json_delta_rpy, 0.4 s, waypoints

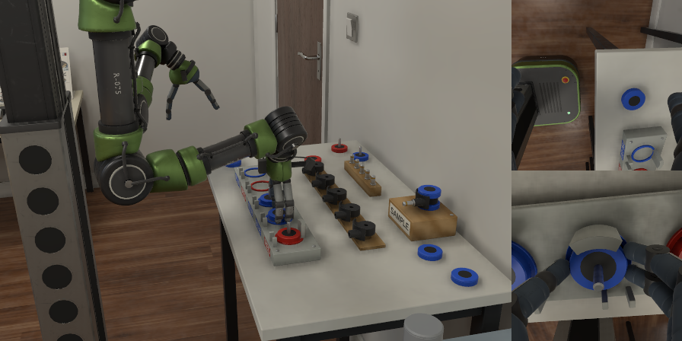R 393 -92 891, 1 0 -100, 0 -100 0, 47, tips 0 -32 146, 12 32 147, -12 32 147. L 251 449 993, 14 -1 -99, 99 -9 14, 126, tips 0 75 145, 12 -74 147, -12 -74 147. Base. Camera 107 -1292 1510, 18 91 -39, 98 -20 -3

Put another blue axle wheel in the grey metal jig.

{"right": {"position": {"x": -0.1, "y": 0.2, "z": 7.2}, "rotation": {"roll": 0.1, "pitch": 0.1, "yaw": 0.0}, "grip": 0.42, "thumb": {"thumb_x": 0.0, "thumb_y": -3.2, "thumb_z": 0.1}, "index": {"index_x": 0.0, "index_y": 3.6, "index_z": 0.0}, "middle": {"middle_x": 0.0, "middle_y": 3.6, "middle_z": 0.1}}, "left": {"position": {"x": 78.2, "y": -25.3, "z": -13.0}, "rotation": {"roll": 0.7, "pitch": 0.7, "yaw": -3.9}, "grip": 0.78, "thumb": {"thumb_x": 0.0, "thumb_y": -18.3, "thumb_z": 0.4}, "index": {"index_x": 0.0, "index_y": 18.7, "index_z": 0.4}, "middle": {"middle_x": 0.0, "middle_y": 18.7, "middle_z": 0.4}}, "base": {"forward": 0.1, "left": 0.1, "turn_left": 0.0}}
